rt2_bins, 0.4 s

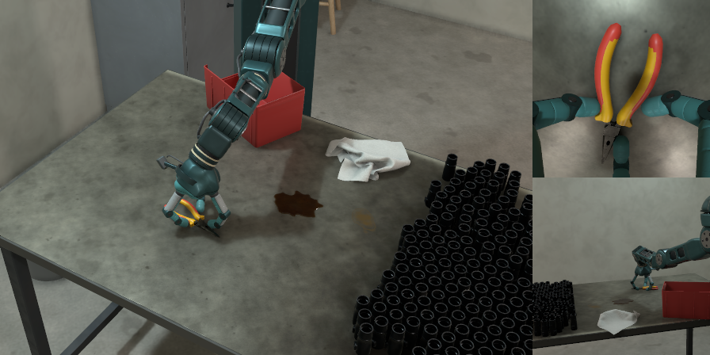R 604 -373 2, 3 -2 -100, -24 97 -3, 48, tips 0 -33 140, 28 16 139, -28 16 140. Camera 1750 -554 1053, -75 22 -63, 26 97 2

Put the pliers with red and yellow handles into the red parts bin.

0 128 128 127 128 128 128 230 128 135 123 118 122 120 138 123 120
